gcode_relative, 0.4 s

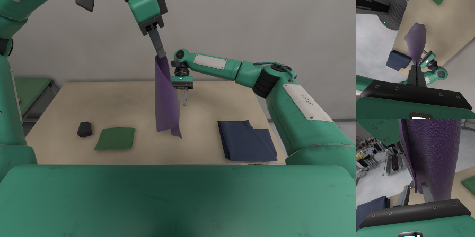R 482 -6 1121, -86 8 -50, 15 98 -10, 33. L 458 50 1370, 9 -24 -97, 94 33 0, 2. Base. Head 0 57. Camera 126 1 1548, 54 0 -84, 0 -100 0

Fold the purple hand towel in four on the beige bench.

T1 G91 G1 X-0.6 Y0.4 Z0.2 A0.0 B0.0 C0.0 S10.3
T2 G91 G1 X0.0 Y0.0 Z0.0 A0.0 B0.0 C0.0 S0.0
